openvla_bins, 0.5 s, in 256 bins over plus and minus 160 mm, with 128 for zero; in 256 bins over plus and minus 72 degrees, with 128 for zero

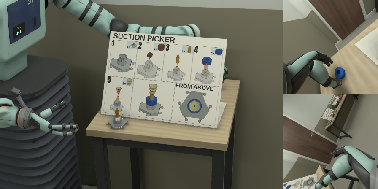R -217 61 1408, 90 -31 31, 44 71 -56, 81, tips 13 -10 103, 18 89 104, 3 90 105. L 277 -57 1817, 5 89 45, -99 0 11, 50, tips 12 -8 104, 20 -71 105, 5 -71 105. Base. Camera 827, -5 -89 -45

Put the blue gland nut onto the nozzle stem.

128 128 128 128 128 128 255 128 128 128 128 128 128 128 128 128 128 142 135 128 128 128 160 128 128 128 128 128 128 128 128 128 128 128 128
